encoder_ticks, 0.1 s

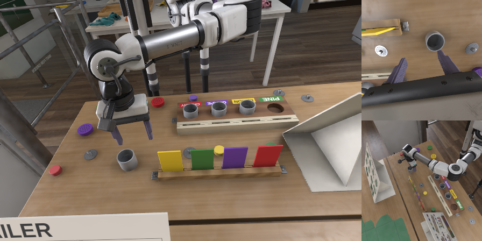R joints -8 99 90 93 80 90 109, 660 -337 99, -1 1 -100, -24 -97 0, 72. Torso joints 628. Base. Camera 1045 -323 478, -70 22 -68, 38 92 -9
1952,3177,3067,3112,2959,3075,3285,72,628,0,0,2048

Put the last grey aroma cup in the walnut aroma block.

2014,3163,3085,3052,2975,3062,3285,72,628,0,0,2048
